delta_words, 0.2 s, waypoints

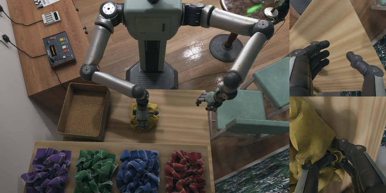R -44 1233 293, -1 80 -60, -1 -60 -80, 0, tips 0 -11 146, 23 -5 144, 0 7 149, -23 -5 145. L 317 1107 392, -25 97 6, 72 23 -66, 36, tips 0 28 145, 23 -26 146, 0 -26 147, -23 -26 146. Base. Camera 2008, -2 93 38, 100 3 0

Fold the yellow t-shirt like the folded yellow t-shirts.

R near 7 tipaway 2 close 1t500512494i500500500m500487495r500500500 L right 0 open 1t500501500i500500500m500500500r500500500 B500500500
